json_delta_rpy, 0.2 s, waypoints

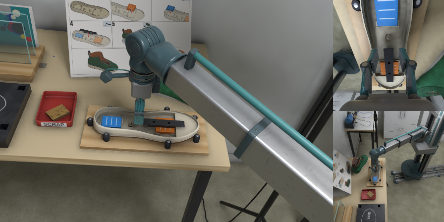R 742 469 873, 0 0 -100, 98 -17 0, 44. Camera 117 595 1509, 68 -22 -69, -20 -97 12

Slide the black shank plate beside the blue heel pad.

{"arm": {"position": {"x": -9.9, "y": -53.1, "z": 0.5}, "rotation": {"roll": -0.1, "pitch": 0.3, "yaw": 0.4}, "grip": 0.37}}
